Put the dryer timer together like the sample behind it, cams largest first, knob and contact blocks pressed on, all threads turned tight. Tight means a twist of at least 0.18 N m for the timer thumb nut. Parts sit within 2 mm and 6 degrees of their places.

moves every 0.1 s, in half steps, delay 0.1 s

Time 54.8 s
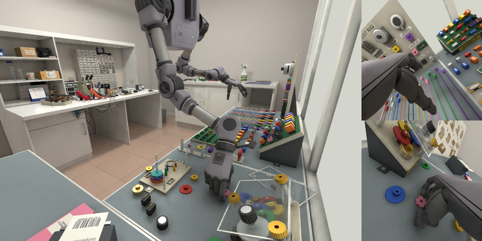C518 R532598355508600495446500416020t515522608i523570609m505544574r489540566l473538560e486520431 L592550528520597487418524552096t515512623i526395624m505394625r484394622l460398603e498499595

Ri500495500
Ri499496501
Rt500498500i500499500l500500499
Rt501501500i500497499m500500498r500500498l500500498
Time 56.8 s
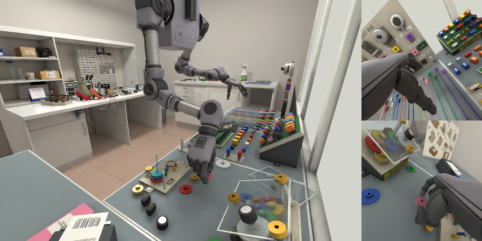C518 R515584360508600495448500415013t515526608i522564609m505545563r488542556l472540551e465524439 L592550528520597487418524552096t515512623i526395624m505394625r484394622l460398603e498499595

R408462522500496500500
R404474525500496500500
R404484525500496500500
R410490522500496500500
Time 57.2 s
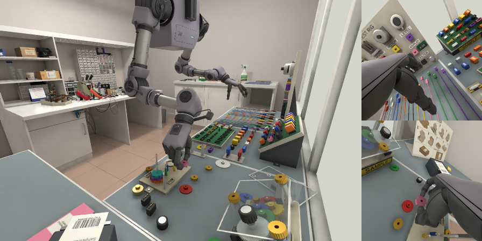C518 R496576365509600496451501413013t515526608i522564609m505545563r488542556l472540551e442520442 L592550529520597487418524552096t515512623i526395624m505394625r484394622l460398603e498499596

R422494518500496498500
R439498514
R457500512502498500500
R475508507
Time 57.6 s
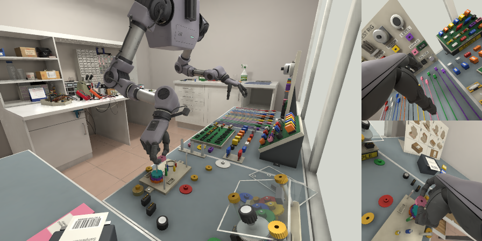C518 R479574369510599496453501412013t515526608i522564609m505545563r488542556l472540551e422511442 L592550529520597487418524552096t515512623i526395624m505394625r484394622l460398603e498499596

R486514504
R496510501
hold
hold
